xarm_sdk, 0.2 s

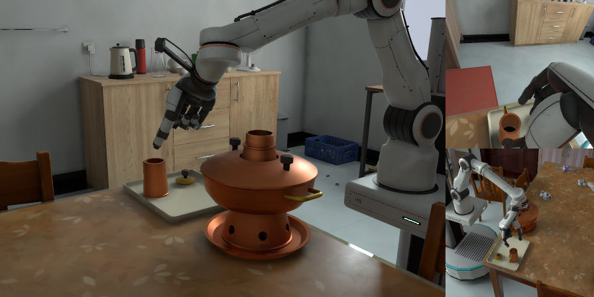R 662 -291 922, 39 -26 -88, -55 -84 0, 48, tips 22 19 176, 22 114 178, 9 62 106, -14 57 94, -31 56 84. Base. Camera 1149 654 1181, -56 -79 -26, -82 58 1
arm.set_servo_cartesian([661.9, -291.0, 922.0, -179.9, -27.9, -33.3])
arm.set_gripper_position(298)
arm.move_thumb(21.6, 18.6, 176.5)
arm.move_index(21.6, 113.7, 177.8)
arm.move_middle(8.6, 61.7, 105.7)
arm.move_ring(-14.0, 57.0, 94.1)
arm.move_little(-30.5, 55.8, 84.2)
base.move(0.0, 0.0, 0.0)

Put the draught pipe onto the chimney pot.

arm.set_servo_cartesian([665.3, -309.5, 897.3, -180.0, -29.3, -36.3])
arm.set_gripper_position(299)
arm.move_thumb(21.5, 18.5, 176.5)
arm.move_index(21.6, 113.8, 177.8)
arm.move_middle(9.4, 61.7, 105.4)
arm.move_ring(-14.8, 57.1, 93.7)
arm.move_little(-30.2, 55.9, 84.2)
base.move(0.1, -0.1, 0.0)
